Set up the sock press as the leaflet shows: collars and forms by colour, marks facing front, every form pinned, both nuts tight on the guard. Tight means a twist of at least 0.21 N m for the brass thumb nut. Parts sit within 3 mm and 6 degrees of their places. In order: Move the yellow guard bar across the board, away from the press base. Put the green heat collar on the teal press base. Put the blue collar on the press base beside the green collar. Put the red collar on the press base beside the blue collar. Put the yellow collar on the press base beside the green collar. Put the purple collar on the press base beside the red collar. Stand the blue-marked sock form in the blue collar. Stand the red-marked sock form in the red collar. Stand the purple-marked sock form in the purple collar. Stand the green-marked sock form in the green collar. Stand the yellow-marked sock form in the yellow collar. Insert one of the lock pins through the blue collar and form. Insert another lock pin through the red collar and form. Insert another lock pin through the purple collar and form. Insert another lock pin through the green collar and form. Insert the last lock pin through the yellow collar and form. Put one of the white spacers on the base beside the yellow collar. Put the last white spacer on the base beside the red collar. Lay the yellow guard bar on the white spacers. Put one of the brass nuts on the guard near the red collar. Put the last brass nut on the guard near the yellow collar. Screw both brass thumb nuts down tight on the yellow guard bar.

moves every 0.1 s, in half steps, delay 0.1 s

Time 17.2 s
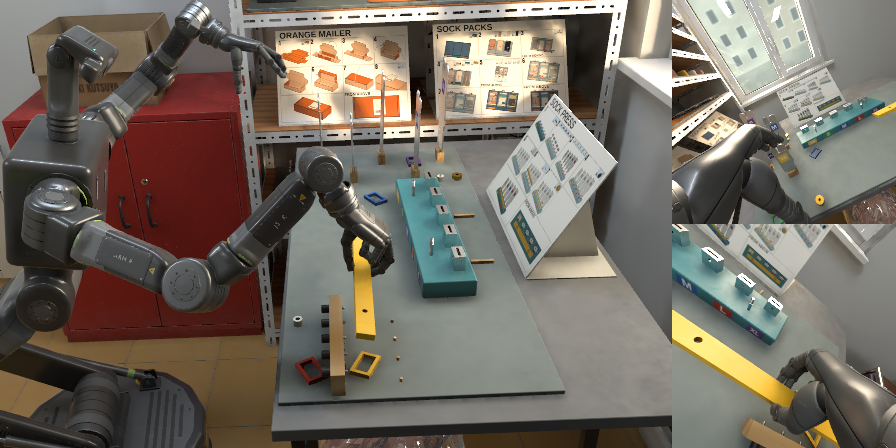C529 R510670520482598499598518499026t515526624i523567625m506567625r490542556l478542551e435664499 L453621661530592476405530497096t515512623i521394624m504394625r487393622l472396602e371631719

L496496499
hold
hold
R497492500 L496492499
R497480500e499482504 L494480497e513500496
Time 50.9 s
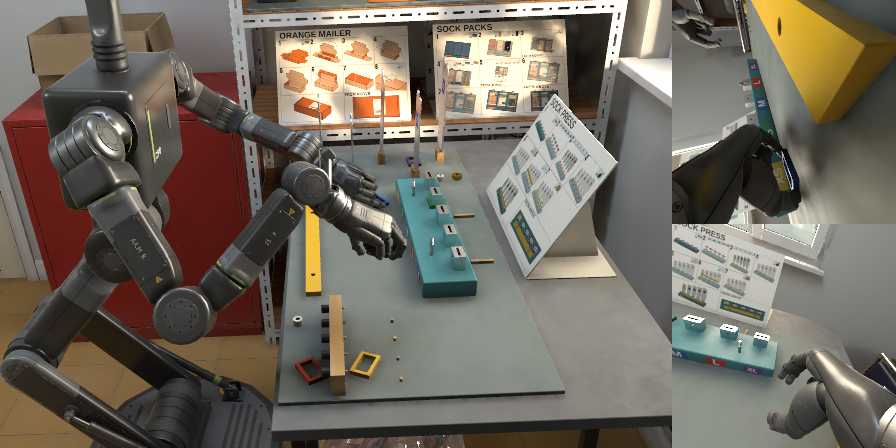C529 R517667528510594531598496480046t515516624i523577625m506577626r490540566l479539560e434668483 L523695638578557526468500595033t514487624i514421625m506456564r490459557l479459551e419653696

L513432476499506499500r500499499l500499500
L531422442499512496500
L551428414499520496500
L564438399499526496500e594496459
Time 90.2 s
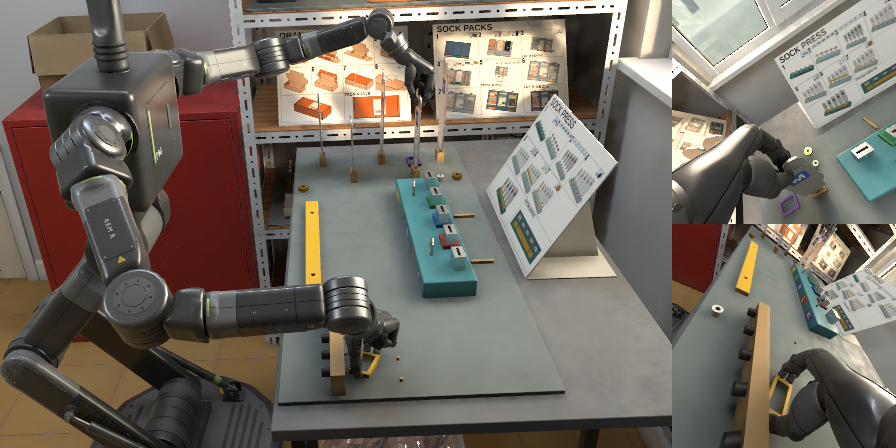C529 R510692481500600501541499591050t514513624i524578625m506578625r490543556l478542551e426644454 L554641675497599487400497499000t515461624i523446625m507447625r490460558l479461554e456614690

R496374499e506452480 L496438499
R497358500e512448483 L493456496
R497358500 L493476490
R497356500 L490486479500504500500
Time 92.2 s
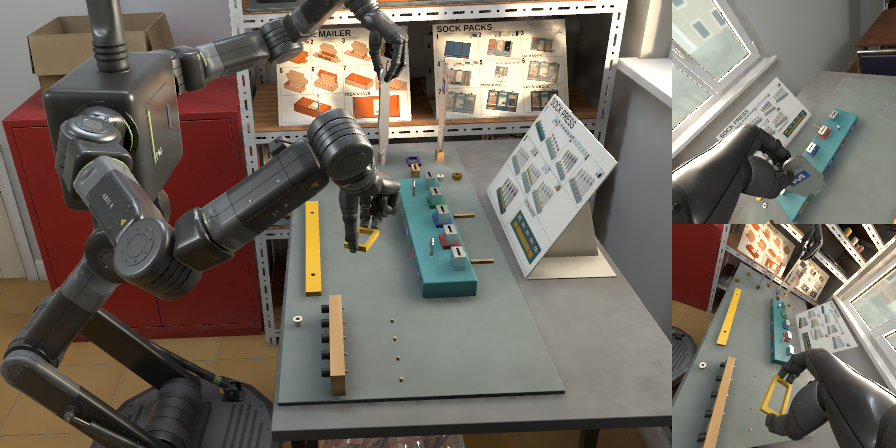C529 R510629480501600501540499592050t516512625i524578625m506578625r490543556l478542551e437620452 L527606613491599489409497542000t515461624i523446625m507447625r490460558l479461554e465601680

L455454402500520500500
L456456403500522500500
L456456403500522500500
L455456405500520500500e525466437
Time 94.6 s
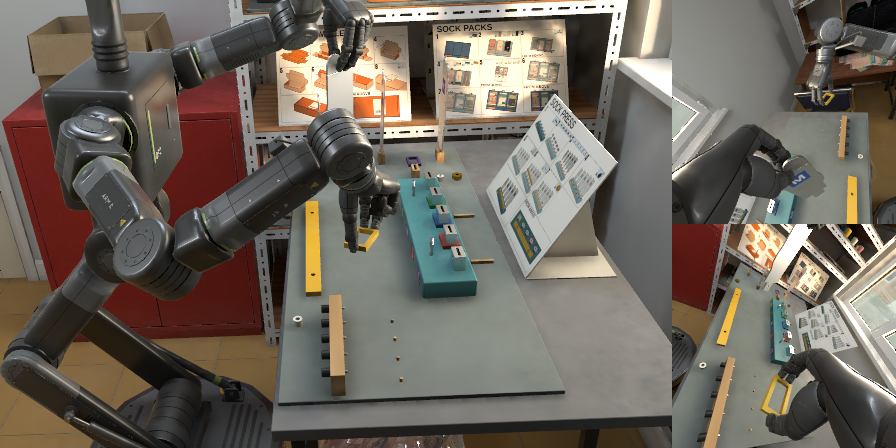C529 R509629480501600501540499592050t515513625i524578625m506578626r490543556l478542551e437620452 L503584561488599493432497573000t515461624i523446625m507447625r490460558l479461554e477583643

B499507500
B498522500
B497538500
B497547501
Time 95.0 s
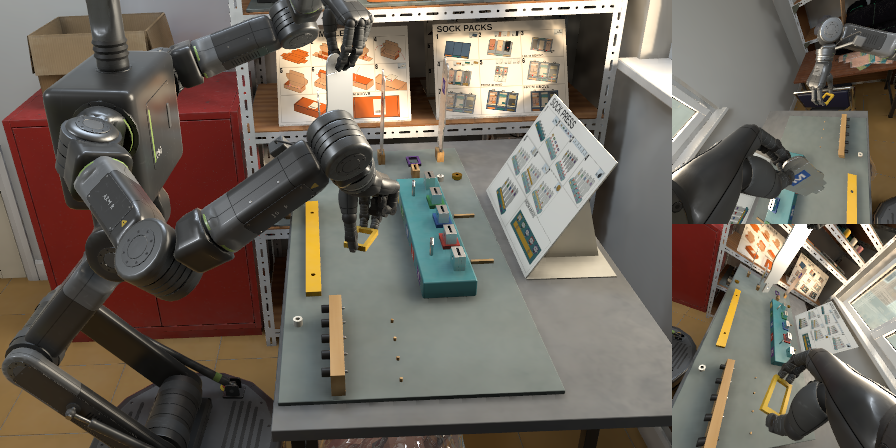C529 R509630483500600502540498591050t515513625i524578625m506578626r490543556l478542551e437620455 L503584563488599494432496573000t515461624i523446625m507447625r490460558l479461554e477583646

B497547501
L499498501 B497539501
B498523500
B499507503
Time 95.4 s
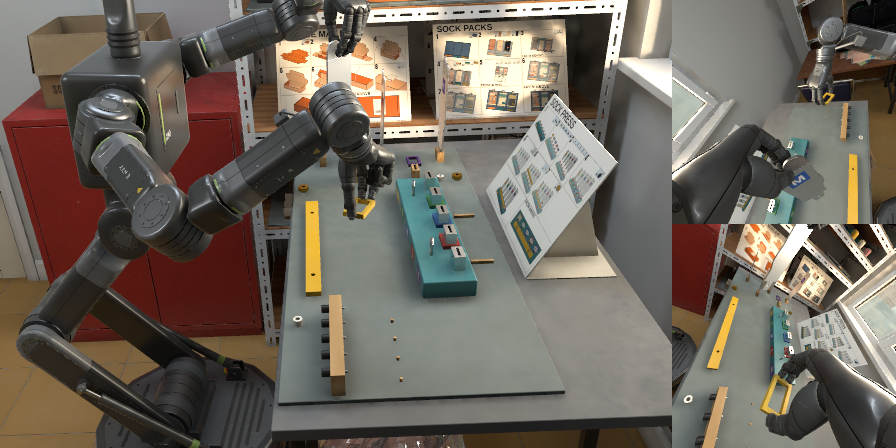C529 R509629505501600500540499592050t515513625i524578625m506578626r490543556l478542551e437620474 L503584586488599492432498573000t515461624i523446625m507447625r490460558l479461554e477583665

B500499510
B500498521
B500499534
R498492518 B499501545
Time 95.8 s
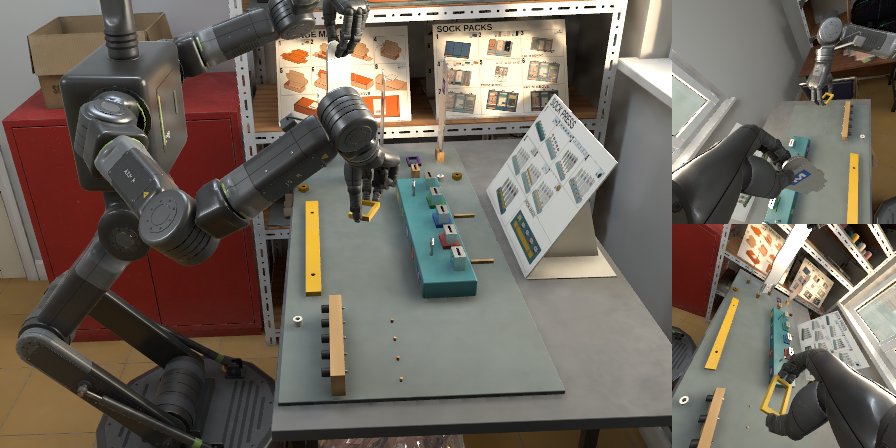C529 R513630507501600502537498593050t515513625i524578625m506578626r490543556l478542551e440620476 L503584586489599494429496570000t515461624i523446625m507447625r490460558l479461554e475583668

B499501554
B499501562
B499501569
B498501574
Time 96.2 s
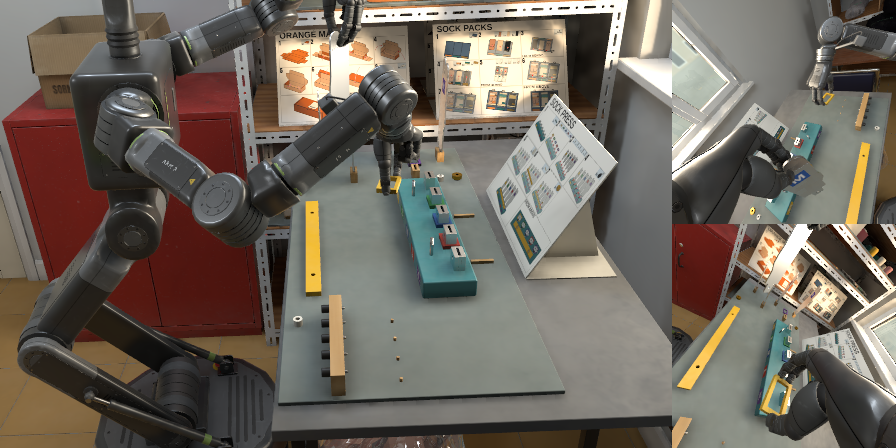C529 R525629531500600501521499598050t515513625i524578625m506578626r490543556l478542551e458620486 L503584608490599491419497558000t515461624i523446625m507447625r490460558l479461554e463583681

B498500580
B498500583
B498500584
B498501584
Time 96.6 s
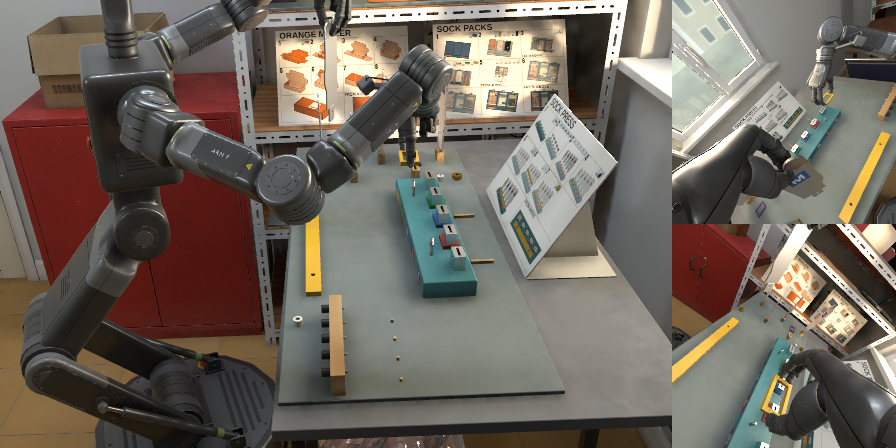C529 R537629562500600501498499600050t515513625i524578625m506578626r490543556l478542551e480620503 L497584633492599489408497538000t515461624i523446625m507447625r490460558l479461554e442583695

B498501581
B499501578
B499500573
B499500566
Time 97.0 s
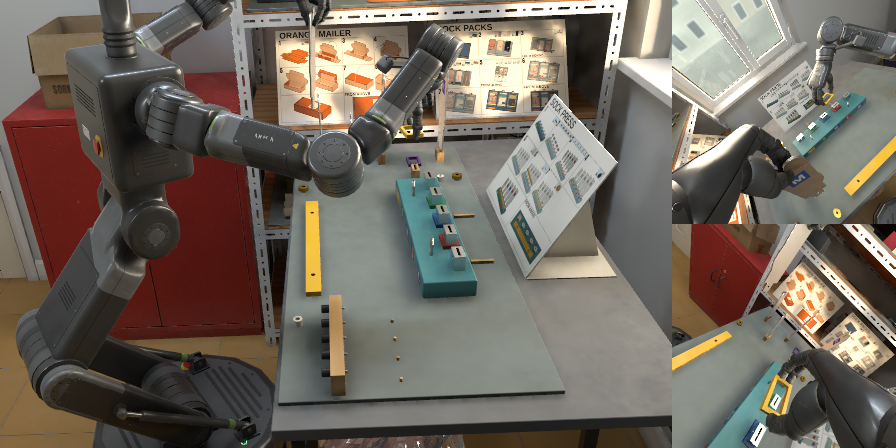C529 R540629597500600501475499597050t515513625i524578625m506578626r490543556l478542551e499620527 L486584657495599487401497516000t515461624i523446625m507447625r490460558l479461554e418583705

B498500558
B499501548
B499501538
B500500528
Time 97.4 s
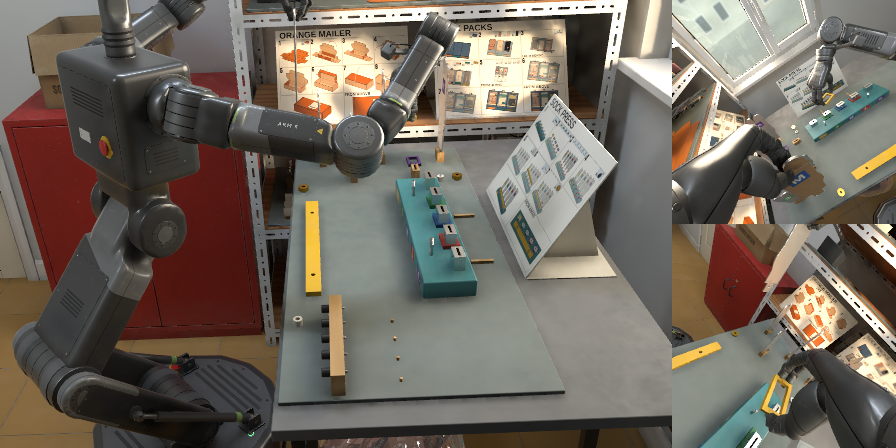C529 R539629619499600501462499592050t515513625i524578625m506578626r490543556l478542551e509620547 L476584670497599487400497502000t515461624i523446625m507447625r490460558l479461554e399583708

B499500517
hold
hold
hold
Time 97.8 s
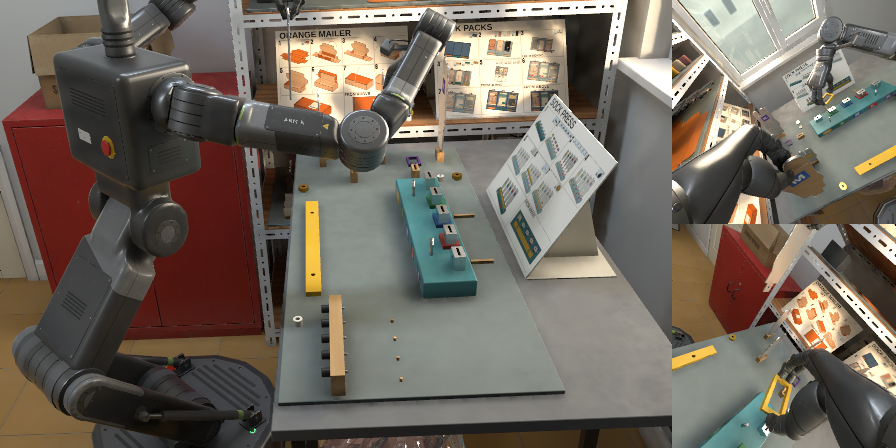C529 R537629627499600501457499590050t515513625i524578625m506578626r490543556l478542551e512620554 L472584674497599487400497496000t515461624i523446625m507447625r490460558l479461554e393583708

hold
hold
R497500500 L496500501
R497510500e501520507 L497510500e513524499
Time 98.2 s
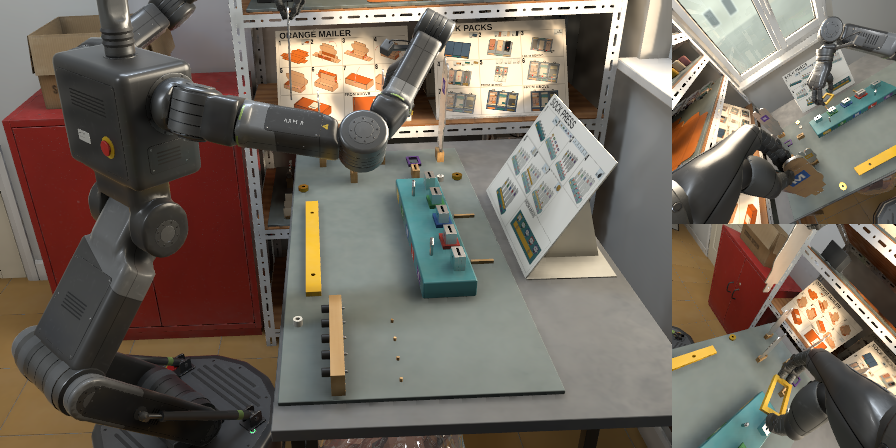C529 R537629627499600501457499590050t515513625i524578625m506578626r490543556l478542551e512620553 L472584674497599487400497496000t515461624i523446625m507447625r490460558l479461554e393583708

R497526500e503544514 L499526501e523548500
R499546501e503564517 L500546500499500501500e528570500
R499556501499500501500e504568513 L500554503e524572505
R499554501e504566510 L499554501e523570506
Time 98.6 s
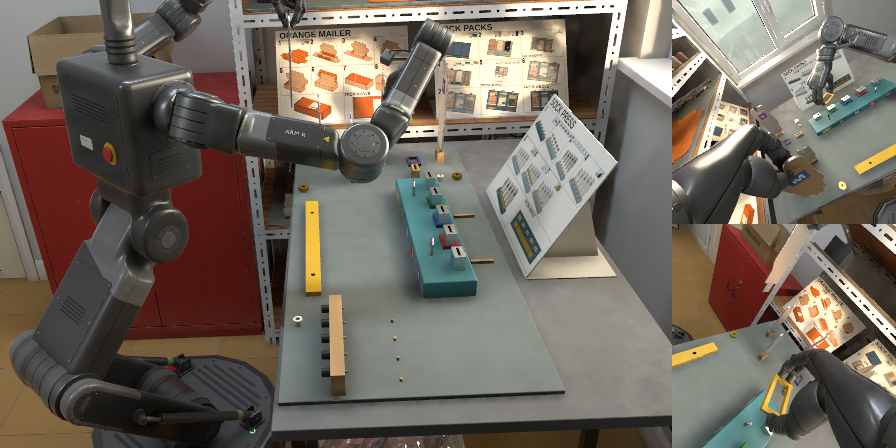C529 R537636627499600501457498590050t515513625i524578625m506578626r490543556l478542551e512627555 L473591675497599486400497496000t515461624i523446625m507447625r490460558l479461554e396591708

R497548500e506562509 L496548501e520564506
R497542500e507558507 L496542499e520558506
R496544499e507560507 L497544500e520558506
R496544499e507560507 L497544500e520558506
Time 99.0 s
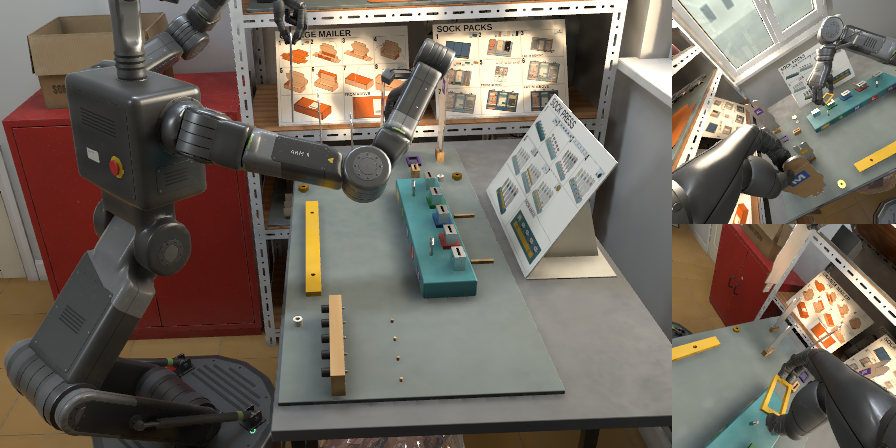C529 R538646627499600501457499590050t515513625i524578625m506578626r490543556l478542551e513639556 L473601675497599486400496496000t515461624i523446625m507447625r490460558l479461554e399603710

R497540500e507556507 L497540500e520554506
R497538500e510552507 L496538499e520552506
R497540500e510556507 L494538497e523554506
R496536499e511558509 L494536497e524554505
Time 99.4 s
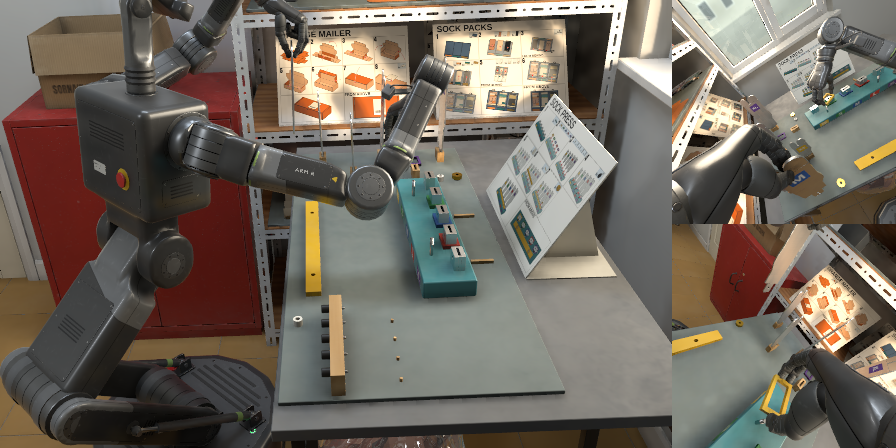C529 R537654627499600501457499590050t515513625i524578625m506578626r490543556l478542551e514650557 L473609675497599486400497496000t515461624i523446625m507447625r490460558l479461554e403614711

R496522499e513548513 L494522497e525542500
R494504497501500499500e508528509 L493506496e518522499
L493494496501500499500e510506496
L493492498
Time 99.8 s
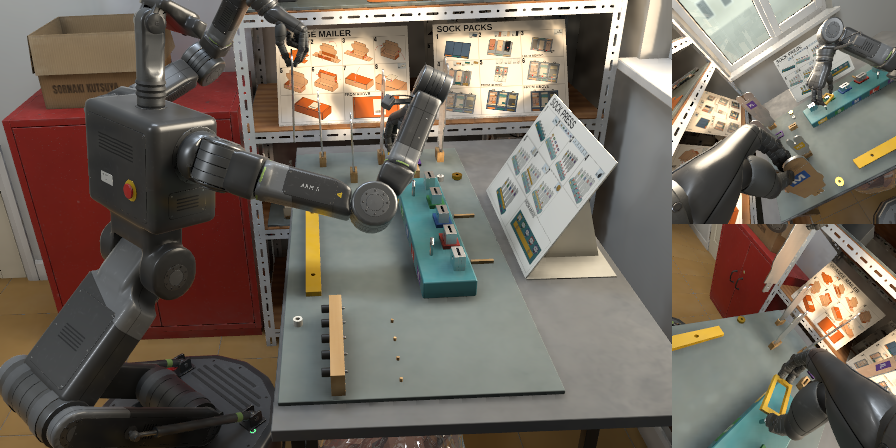C529 R537658627499600501457498590050t515513625i524578625m506578626r490543556l478542551e516659559 L472613674497599486400497496000t515461624i523446625m507447625r490460558l479461554e407623712

hold
hold
R501502504500502500500
R520508514500512500500e503492497
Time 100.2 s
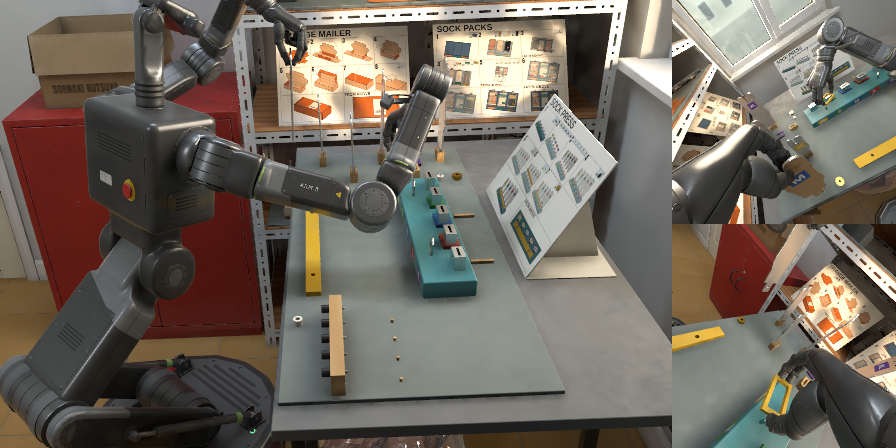C529 R537658627499600501457498590050t515513625i524578625m506578626r490543556l478542551e516659559 L472613674498599487400497496000t515461624i523446625m507447625r490460558l479461554e407622712

R543518527499526499500e504488501
R572532542497542500500e504492516
R584540552500552500500
R579544549500548500500
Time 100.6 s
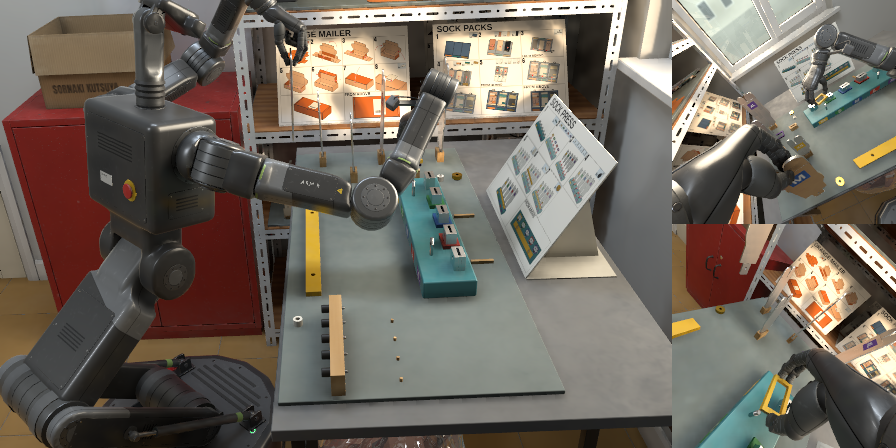C529 R547663632499600500475499597050t515513625i524578625m506578626r490543556l478542551e517657560 L472613674498599487400497496000t515461624i523446625m507447625r490460558l479461554e407622712

R562544538499538499500
R534546520
R511546509500510497500
R499532501
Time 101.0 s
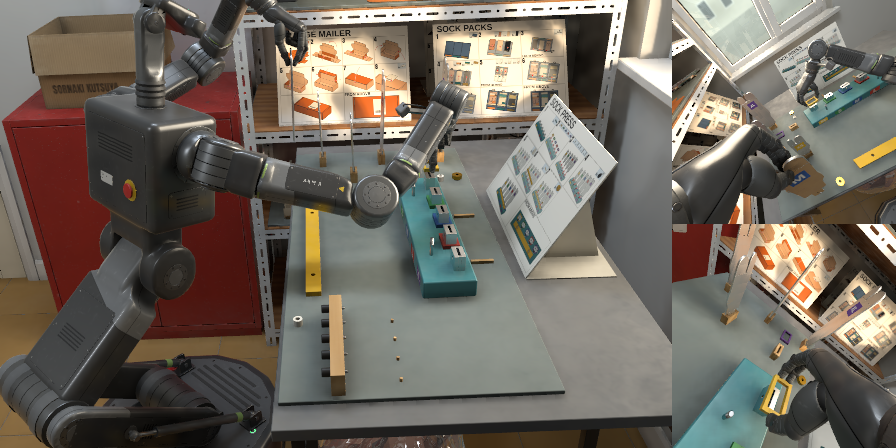C529 R558672638499600500496500600050t515513625i524578625m506578626r490543556l478542551e517659565 L472613674498599487400497496000t515461624i523446625m507447625r490460558l479461554e407622712

hold
hold
hold
hold
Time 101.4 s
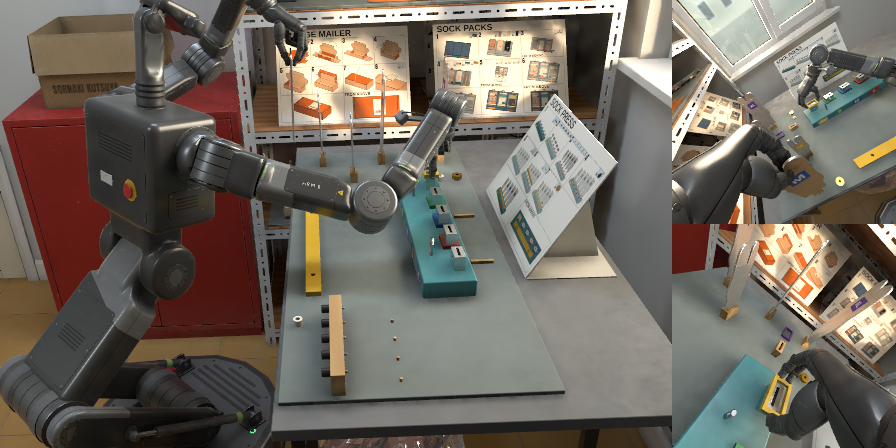C529 R558675639500600500497500600050t515513625i524578625m506578626r490543556l478542551e516661563 L472613674498599487400497496000t515461624i523446625m507447625r490460558l479461554e407622712

R496500501501500499500
R496500504501498496500
R496500504
R496502501
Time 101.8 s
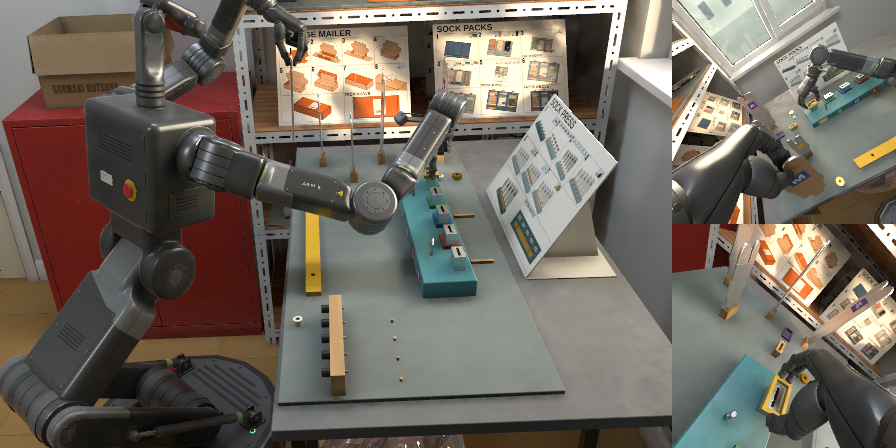C529 R558675639501600501496499600050t515513625i524578625m506578626r490543556l478542551e516661563 L472613674498599487400497496000t515461624i523446625m507447625r490460558l479461554e407622712

R497504500
R499510499
R499516499
R497528500
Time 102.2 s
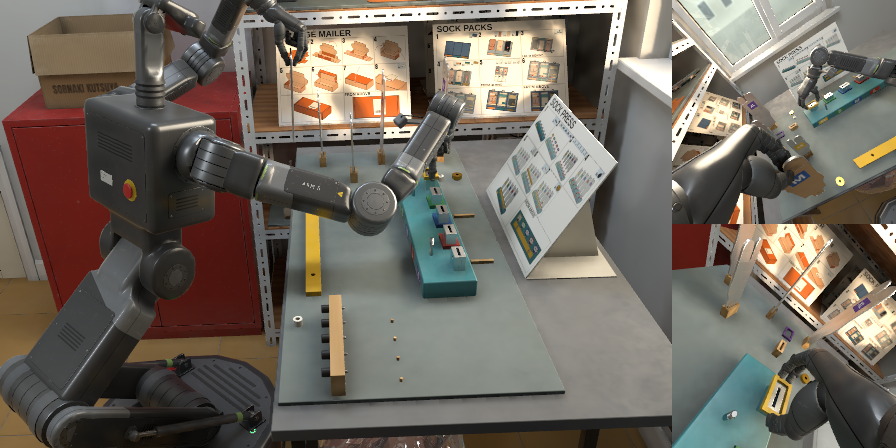C529 R557677639502600501496499600050t515513625i524578625m506578626r490543556l478542551e516662563 L472613674498599487400497496000t515461624i523446625m507447625r490460558l479461554e407622712

R497532500
R497532500
R497522500
R497512500
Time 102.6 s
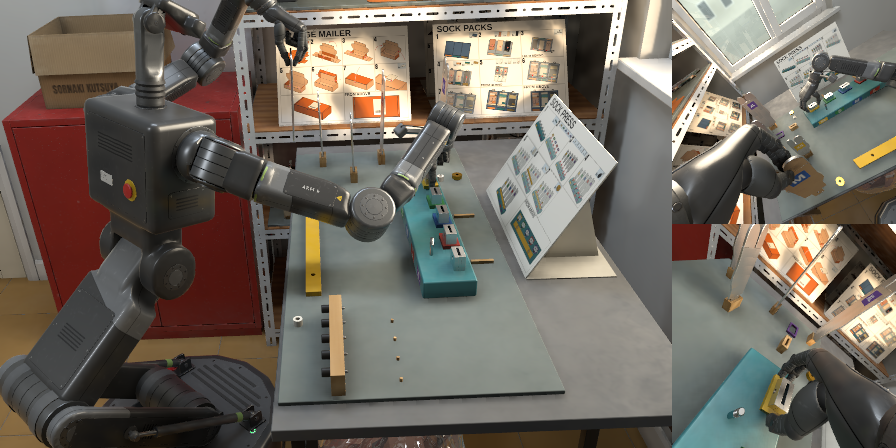C529 R557683639502600501496499600050t515513625i524578625m506578626r490543556l478542551e515665562 L472613674498599487400497496000t515461624i523446625m507447625r490460558l479461554e407622712

hold
hold
hold
R497498500500502500500t501510499i499495499m500495499
Rt500499500i500499500m500499500
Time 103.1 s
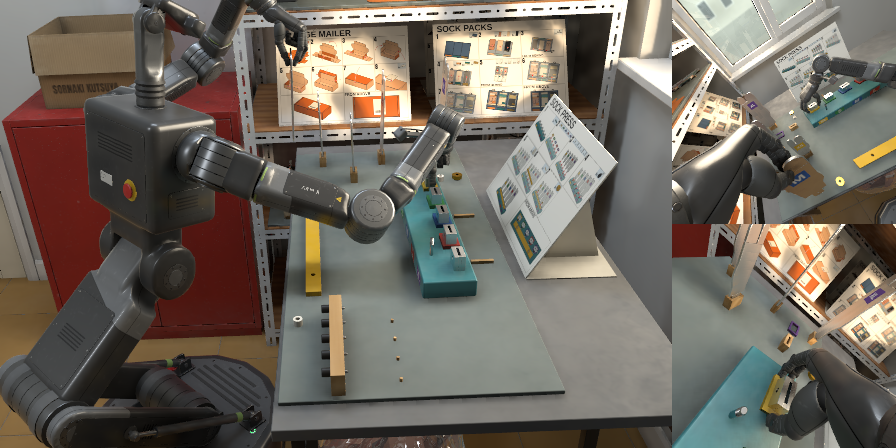C529 R557684639502600501496499600050t515513625i524578625m506578626r490543556l478542551e514665561 L472613674498599487400497496000t515461624i523446625m507447625r490460558l479461554e407622712

Ri500501500m500501500
Rt500499500i500502500m500502500
Rt500499500i500503500m500503500
R497492500t500498500i500503500m500503500
R497468500t500492500i500508500m500509500r500500503l500499503
R496442504t500488500i500513500m500513500r500499503
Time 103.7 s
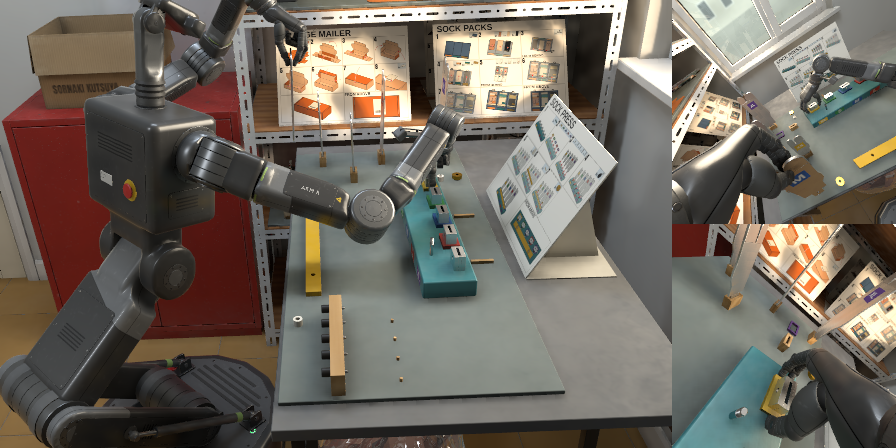C529 R557684639502600501497499600057t515510625i524581625m506581626r490543556l478542551e514665561 L472613674498599487400497496000t515461624i523446625m507447625r490460558l479461554e407622712

R495426527500500497500i500512500m500512500r500498507l501498506
R492436555500500494500r500499504l501499503
R489462595500498492500t500499500m500502499l500500503
R485492626499498490500r500500502l500500502
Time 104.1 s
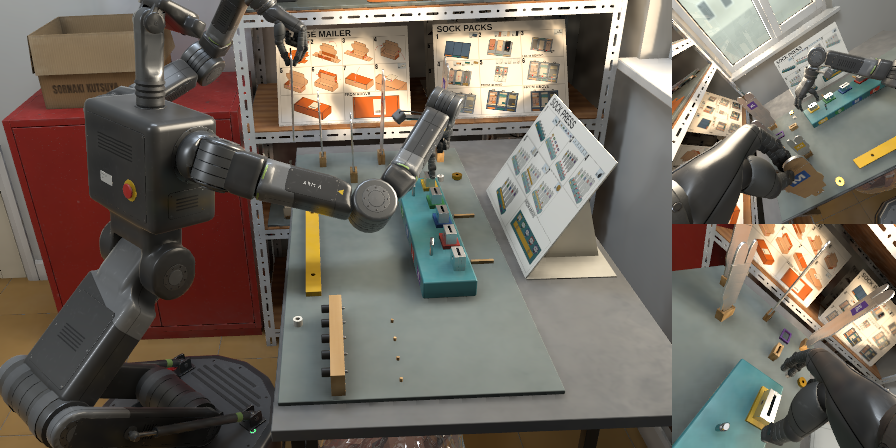C529 R557673644503600501497499600082t515498625i524595625m506595626r490541562l478540556e517661567 L472613674498599487400497496000t515461624i523446625m507447625r490460558l479461554e407622712

R484512644500498489500 L497498500
R484520647502498490500r500500502
R485524645503498489500r500500502l501500501
R485528643503498489500
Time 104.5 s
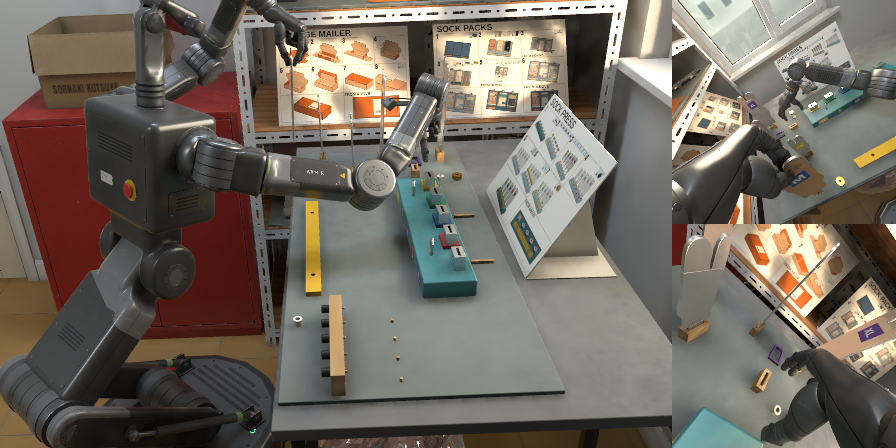C529 R555674669509600501495500600082t515498625i524595625m506595625r490541564l478540558e516658587 L472613675497599487400497496000t515461624i523446625m507447625r490460558l479461554e407622712

R487536636502500487500
R487544621502500487500r500499501l500499501
R490552579
R495556538
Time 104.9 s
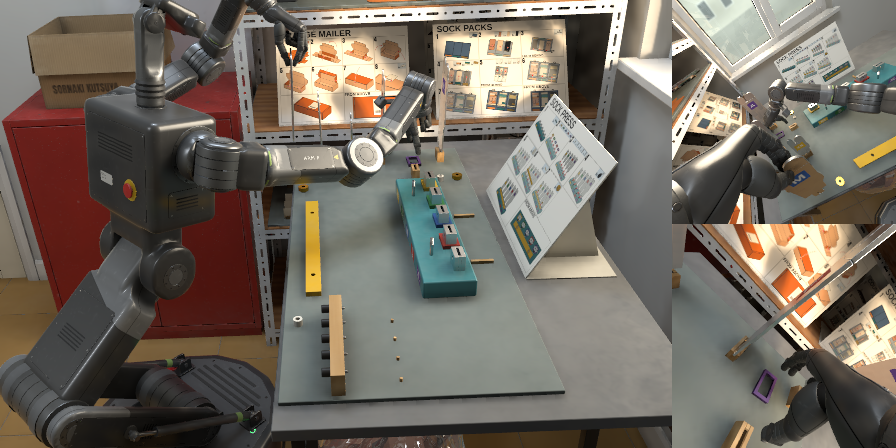C529 R554681694515599501494500600082t515498625i524595625m506595625r490541565l479539559e509654608 L472613674498599487400497496000t515461624i523446625m507447625r490460558l479461554e407622712

R500542506
hold
hold
hold
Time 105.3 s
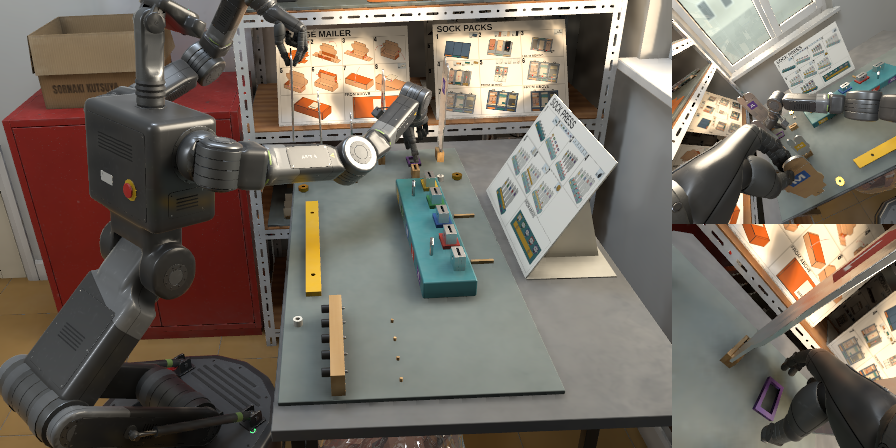C529 R553689699517599501494500600082t515498625i524595625m506595625r490540566l479539560e507656612 L472613674498599487400497496000t515461624i523446625m507447625r490460558l479461554e407622712

hold
R497508500t500504500i499495500m500494500
R499516499501500499500t500510500i499489500m500489500
R497524500t500510500i500488500m500488500
